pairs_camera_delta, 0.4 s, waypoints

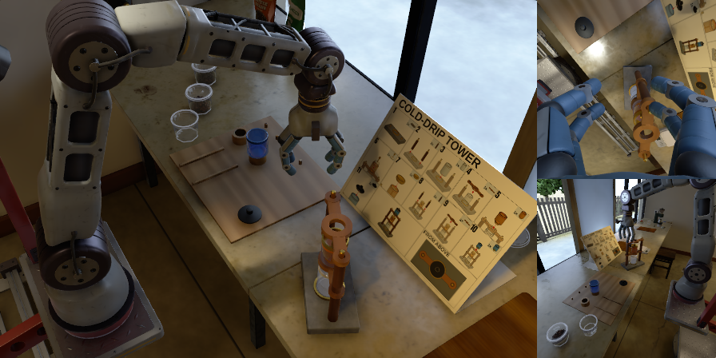R 86 -34 1160, 1 70 71, 100 -3 2, 61, tips 18 -38 146, 18 38 147, -18 38 146, -18 -38 146. Base. Camera 1089, 0 -70 -71

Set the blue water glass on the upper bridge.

position x=-50 y=-61 z=+126 rotation rx=+0.0 ry=+0.0 rz=+0.7 grip=-1 thumb thumb_x=+0 thumb_y=-1 thumb_z=+0 index index_x=+0 index_y=+0 index_z=+0 middle middle_x=+0 middle_y=+0 middle_z=+0 ring ring_x=+0 ring_y=+0 ring_z=+0 | base forward=+0 left=+0 turn_left=+0.0
